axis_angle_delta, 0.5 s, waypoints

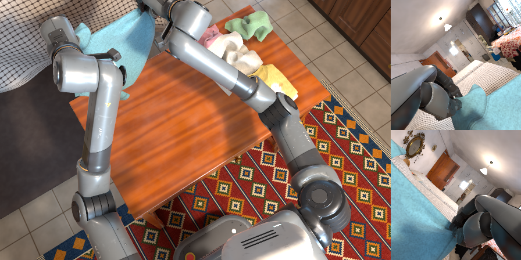R 775 -123 1109, 49 9 -86, 85 16 50, 0, tips 16 50 119, 24 55 124, 6 56 124, -13 52 121. L 734 103 1179, 50 0 -87, -86 -1 -50, 0, tips 17 -44 121, 24 -57 125, 6 -55 124, -13 -51 121. Base. Camera 143 74 1834, 32 -17 -93, -50 -87 -1

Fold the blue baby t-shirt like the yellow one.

right position: 0.0 0.0 0.0; thumb: 0.4 1.8 -1.0; index: -0.1 -1.6 -0.7; middle: 0.0 -0.8 -0.4; ring: 0.0 0.0 0.0
left position: -0.1 0.0 0.0; thumb: 0.4 -2.6 -1.4; index: -0.2 2.0 -0.9; middle: 0.0 0.8 -0.4; ring: 0.0 0.0 0.0
